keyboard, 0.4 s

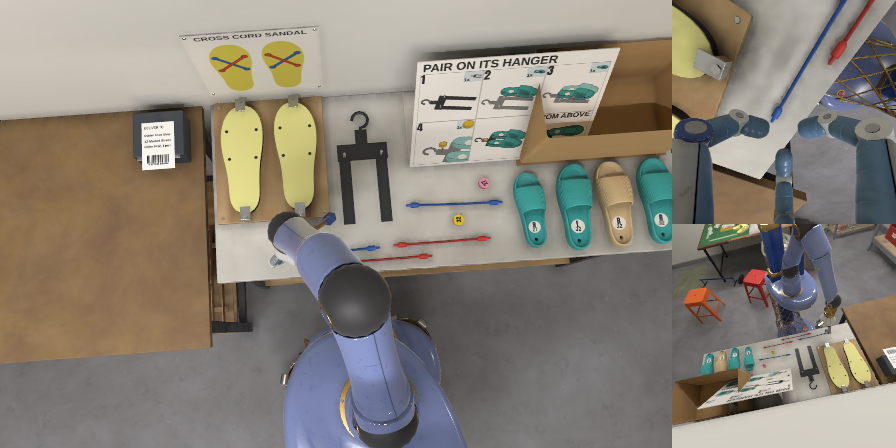R -92 1311 174, 0 100 0, 7 0 -100, 31, tips 0 -24 133, 20 12 133, -20 12 133. Base. Camera 2160, -1 98 18, 100 1 0

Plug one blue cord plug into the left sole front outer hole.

> d2 f45 s5 q1
